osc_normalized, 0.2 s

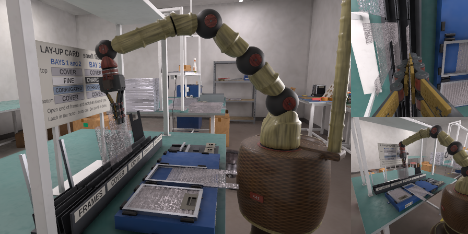R 593 -402 982, -8 11 -99, -61 78 14, 0. Base. Camera 1003 461 1152, -63 -76 -17, -77 64 -2

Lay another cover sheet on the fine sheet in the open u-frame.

[-0.058, 0.086, 0.150, -0.067, -0.068, 0.000, 1.00, 0.000, 0.000, 0.000]
